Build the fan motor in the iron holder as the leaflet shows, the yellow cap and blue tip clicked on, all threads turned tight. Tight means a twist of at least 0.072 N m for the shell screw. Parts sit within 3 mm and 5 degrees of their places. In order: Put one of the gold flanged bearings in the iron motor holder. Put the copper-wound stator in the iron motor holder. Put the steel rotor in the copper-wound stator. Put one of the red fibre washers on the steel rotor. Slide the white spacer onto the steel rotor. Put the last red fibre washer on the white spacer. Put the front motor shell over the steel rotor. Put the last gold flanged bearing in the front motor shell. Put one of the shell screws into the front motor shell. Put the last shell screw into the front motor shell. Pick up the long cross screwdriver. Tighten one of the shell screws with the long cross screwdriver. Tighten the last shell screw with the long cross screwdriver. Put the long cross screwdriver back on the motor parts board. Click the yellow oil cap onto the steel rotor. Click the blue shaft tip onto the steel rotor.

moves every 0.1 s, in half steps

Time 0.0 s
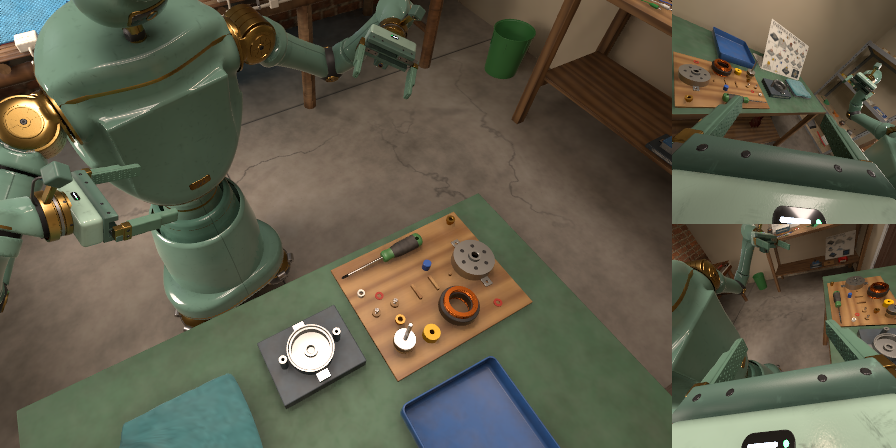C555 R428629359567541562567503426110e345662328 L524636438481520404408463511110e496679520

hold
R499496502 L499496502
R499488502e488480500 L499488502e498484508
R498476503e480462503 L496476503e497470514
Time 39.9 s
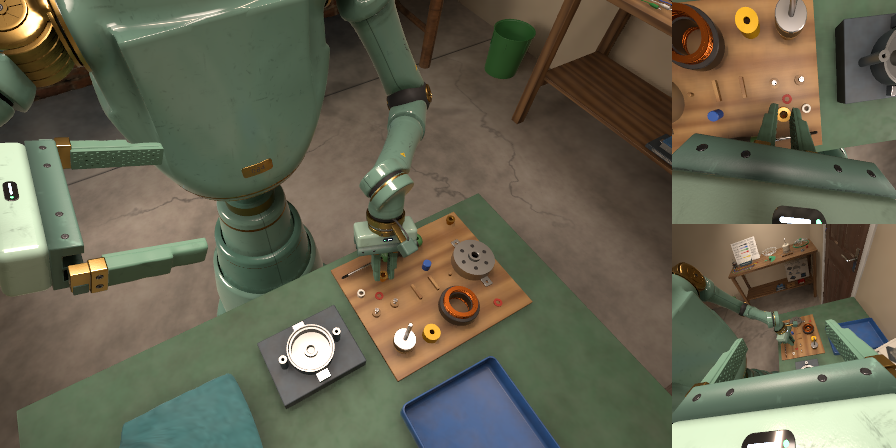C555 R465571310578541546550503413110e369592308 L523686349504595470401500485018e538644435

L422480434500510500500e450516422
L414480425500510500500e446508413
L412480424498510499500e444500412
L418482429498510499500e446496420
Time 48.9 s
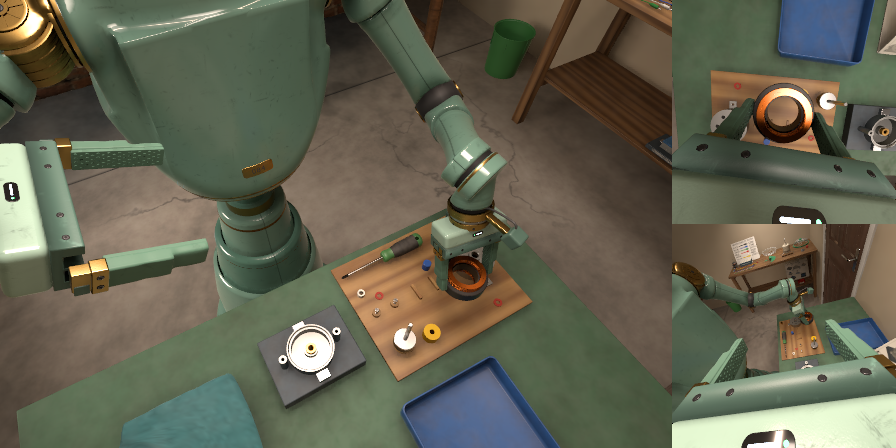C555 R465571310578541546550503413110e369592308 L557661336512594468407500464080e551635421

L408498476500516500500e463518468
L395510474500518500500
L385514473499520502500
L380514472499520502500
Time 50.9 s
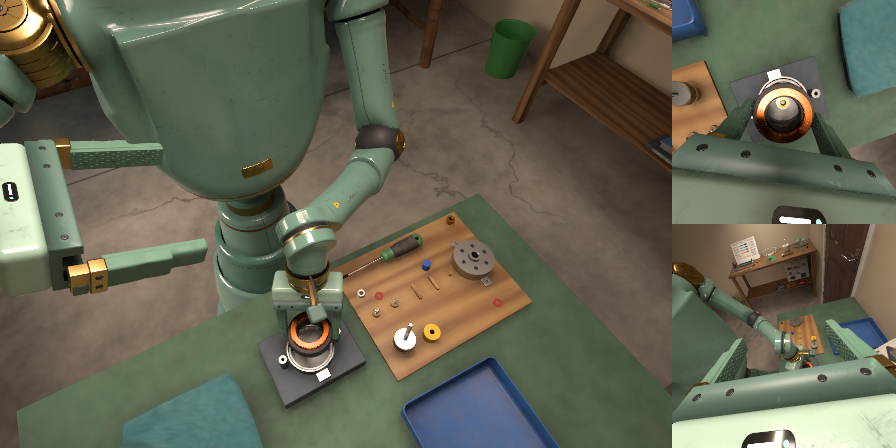C555 R465571310578541546550503413110e369592308 L489678317499594466400499501080e521641399

L498524483
L499528490
L501526498
L501520503
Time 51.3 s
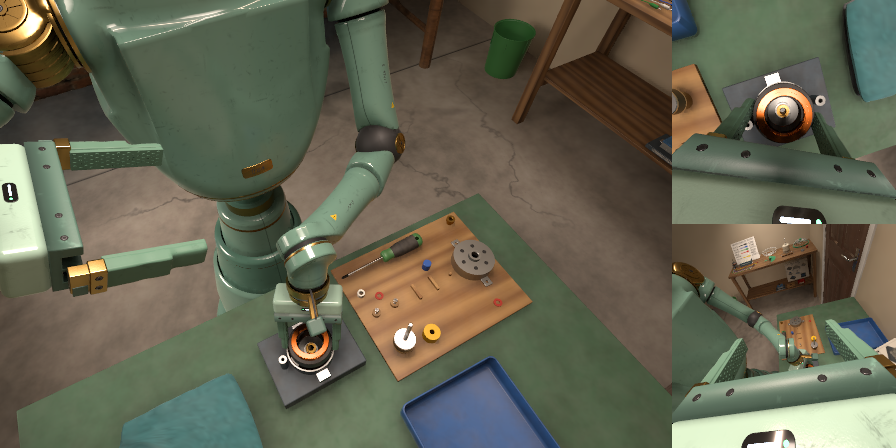C555 R465572310578541546550503413110e369592308 L489685314499594466400500502080e521640398

L499514502500500500500
L499510502
L499506502
hold
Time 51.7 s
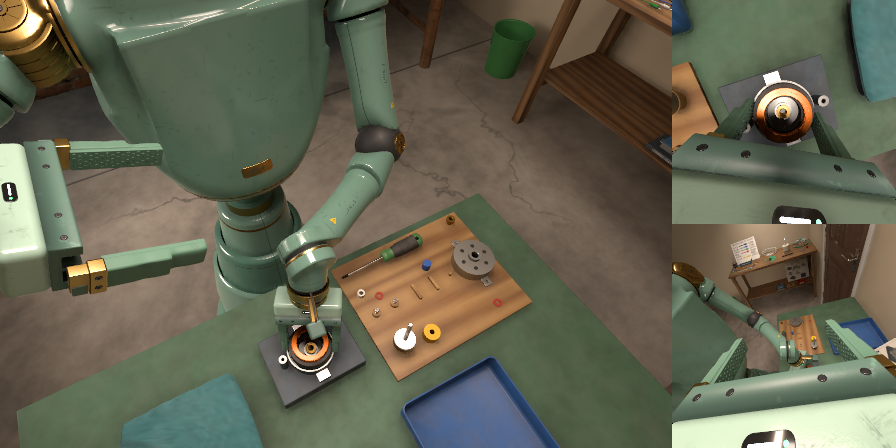C555 R465571310578541546550503413110e369592308 L489687314499594466400500502080e521640398

L501500503
hold
hold
L499496502
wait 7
L499498502500500500514
hold
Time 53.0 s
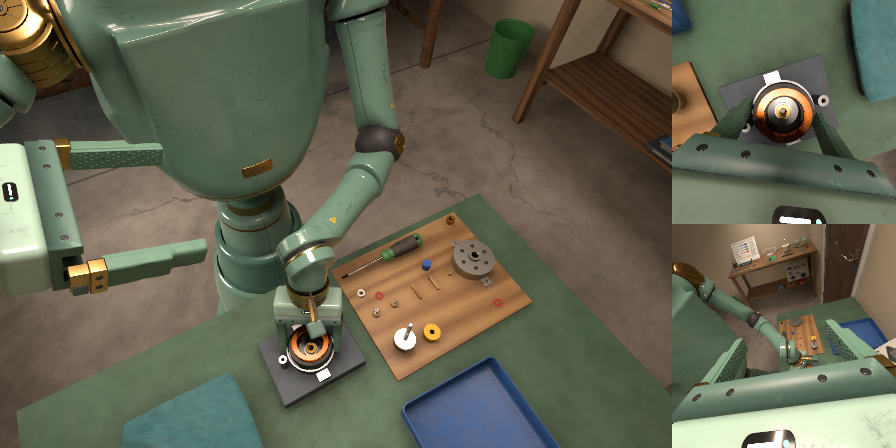C555 R465571310578541546550503413110e369592308 L488687314499594466400500502085e521640398

hold
hold
hold
L502490501
L502476501
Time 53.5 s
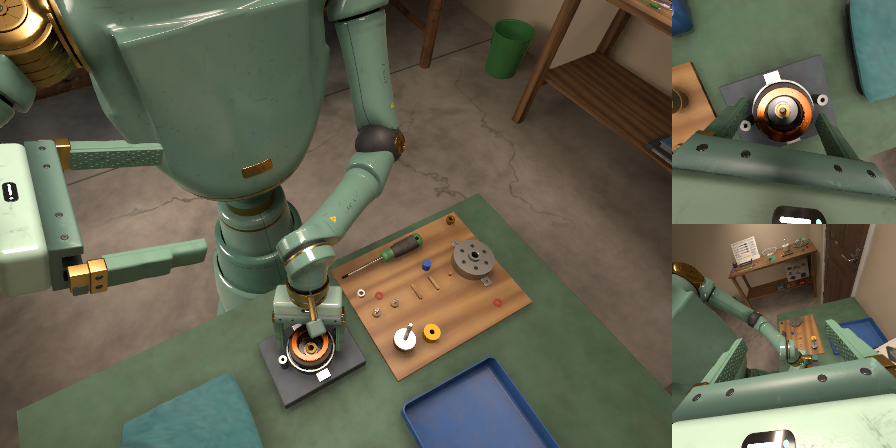C555 R465572310578541546550503413110e369592308 L489686315499594466400500502094e521640398

L503454499
L509440500500498500491
L524436502
L544442504501496498487
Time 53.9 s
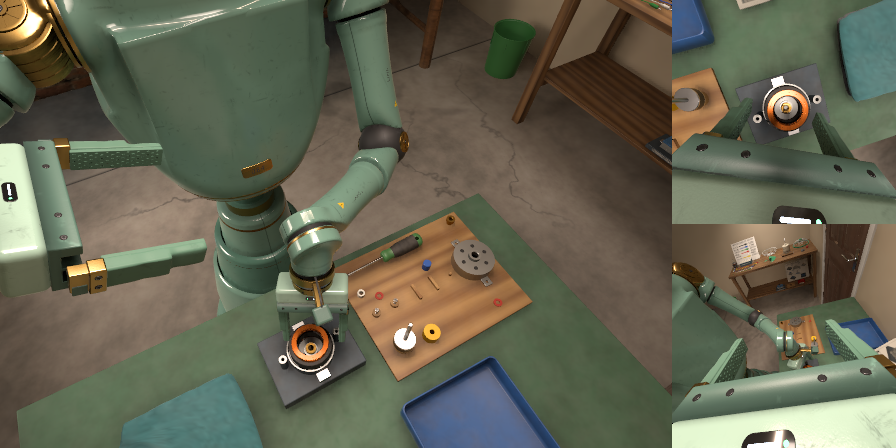C555 R465571310578541546550503413110e369592308 L491675315499594466400500501085e523639397

L563456505501494498500
L577468506500492500481
L594472509500492500500e545494518
L604470510500490500486e547492519
